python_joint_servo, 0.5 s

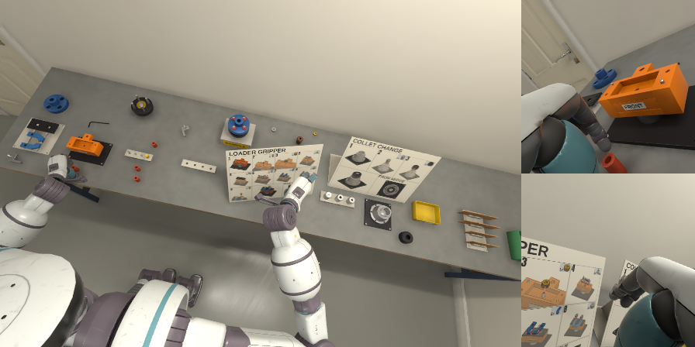R joints 4 65 19 134 24 -81 60, 567 -517 246, 30 -17 -94, 81 -48 35, 119, tips 21 -14 152, 30 130 154, 6 130 155. L joints -6 47 5 133 -3 -81 69, 488 487 36, 20 19 -96, -71 -65 -28, 21, tips 21 -29 153, 23 -86 155, 8 -54 93. Torso joints 520. Base. Camera 231 -329 1169, 37 -3 -93, 20 -97 11
right.servo_j([0.069, 1.129, 0.329, 2.337, 0.426, -1.409, 1.041])
right.gripper.move(0.119)
right.move_thumb(0.021, -0.014, 0.152)
right.move_index(0.030, 0.130, 0.154)
right.move_middle(0.006, 0.130, 0.155)
left.servo_j([-0.108, 0.828, 0.095, 2.324, -0.057, -1.416, 1.209])
left.gripper.move(0.021)
left.move_thumb(0.021, -0.029, 0.153)
left.move_index(0.023, -0.086, 0.155)
left.move_middle(0.008, -0.054, 0.093)
torso.move(0.520)
base.move(0.000, 0.000, 0.000)

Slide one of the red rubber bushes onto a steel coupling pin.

right.move_thumb(0.021, -0.013, 0.152)
left.servo_j([-0.109, 0.828, 0.096, 2.324, -0.056, -1.415, 1.209])
left.gripper.move(0.010)
left.move_thumb(0.021, -0.037, 0.153)
left.move_index(0.023, -0.079, 0.155)
